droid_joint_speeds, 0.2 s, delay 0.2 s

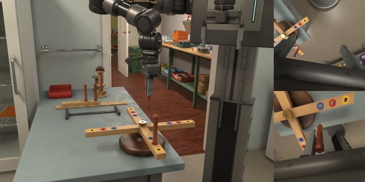R joints 92 39 -116 133 -71 -16 47, 365 -258 1010, 0 0 -100, -71 -70 0, 18. L joints 128 -3 -102 128 -56 22 -137, 318 -1 1215, 0 0 -100, 0 100 0, 110. Torso joints 895. Base. Camera 1265 197 1300, -84 -48 -27, -50 87 1

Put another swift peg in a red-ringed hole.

[0.02, -0.72, 0.01, -0.26, 0.08, 0.10, 0.47, 1.00, 0.01, 0.00, 0.01, 0.00, 0.00, 0.01, 0.00, 0.00, -0.004, 0.000, 0.000, 0.00]
